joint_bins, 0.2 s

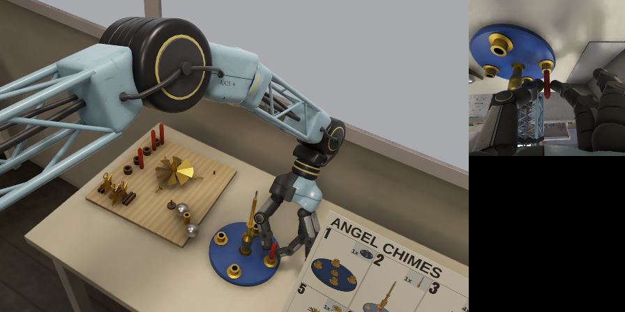R joints 33 80 -20 54 7 82 71, 551 -519 75, -55 21 -80, -44 -89 7, 10, tips 0 -17 175, 30 95 176, 0 16 178, -30 95 176. Torso joints 637. Camera 24 -406 852, 72 1 -70, 10 -99 9

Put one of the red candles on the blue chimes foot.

128 127 128 122 128 134 128 35 128 123 128 128 135 124 128 134 128 128 135 124 128
